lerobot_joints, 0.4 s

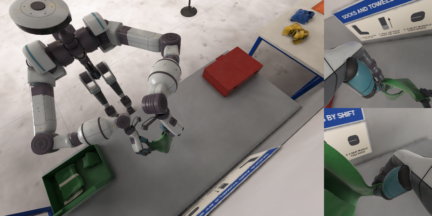R joints 90 31 -84 106 19 -79 135, 801 33 1004, 45 47 -76, 75 -66 4, 0, tips 19 48 154, 31 63 155, 5 63 154. L joints 112 35 -78 85 66 -99 77, 830 158 1192, -19 -12 -97, -84 -50 22, 0, tips 20 -39 152, 30 -59 154, 5 -56 153. Torso joints 500. Base. Camera 1030 34 1988, -38 20 -90, 59 80 -7
{"right_j1.pos": 90.2, "right_j2.pos": 30.5, "right_j3.pos": -84.3, "right_j4.pos": 106.4, "right_j5.pos": 18.8, "right_j6.pos": -79.5, "right_j7.pos": 134.8, "right_grip.pos": 0, "right_thumb_x.pos": 18.8, "right_thumb_y.pos": 47.6, "right_thumb_z.pos": 154.1, "right_index_x.pos": 30.8, "right_index_y.pos": 62.8, "right_index_z.pos": 154.9, "right_middle_x.pos": 5.5, "right_middle_y.pos": 63.2, "right_middle_z.pos": 154.4, "left_j1.pos": 112.3, "left_j2.pos": 34.7, "left_j3.pos": -77.5, "left_j4.pos": 85.2, "left_j5.pos": 66.5, "left_j6.pos": -98.6, "left_j7.pos": 77.0, "left_grip.pos": 0, "left_thumb_x.pos": 20.4, "left_thumb_y.pos": -39.4, "left_thumb_z.pos": 152.4, "left_index_x.pos": 29.8, "left_index_y.pos": -59.5, "left_index_z.pos": 153.7, "left_middle_x.pos": 4.7, "left_middle_y.pos": -56.4, "left_middle_z.pos": 152.5, "t1.pos": 499.6, "forward.pos": 0.0, "left.pos": 0.0, "turn_left.pos": 0.0}

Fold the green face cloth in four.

{"right_j1.pos": 93.3, "right_j2.pos": 32.6, "right_j3.pos": -84.4, "right_j4.pos": 105.1, "right_j5.pos": 25.3, "right_j6.pos": -74.9, "right_j7.pos": 124.8, "right_grip.pos": 0, "right_thumb_x.pos": 25.5, "right_thumb_y.pos": 83.5, "right_thumb_z.pos": 138.8, "right_index_x.pos": 28.5, "right_index_y.pos": 40.6, "right_index_z.pos": 144.7, "right_middle_x.pos": 6.6, "right_middle_y.pos": 52.4, "right_middle_z.pos": 149.0, "left_j1.pos": 111.4, "left_j2.pos": 36.4, "left_j3.pos": -77.6, "left_j4.pos": 86.8, "left_j5.pos": 64.4, "left_j6.pos": -94.3, "left_j7.pos": 72.4, "left_grip.pos": 0, "left_thumb_x.pos": 24.3, "left_thumb_y.pos": -68.8, "left_thumb_z.pos": 141.7, "left_index_x.pos": 28.4, "left_index_y.pos": -40.2, "left_index_z.pos": 144.1, "left_middle_x.pos": 6.4, "left_middle_y.pos": -50.2, "left_middle_z.pos": 149.1, "t1.pos": 499.6, "forward.pos": 0.1, "left.pos": 0.1, "turn_left.pos": 0.0}
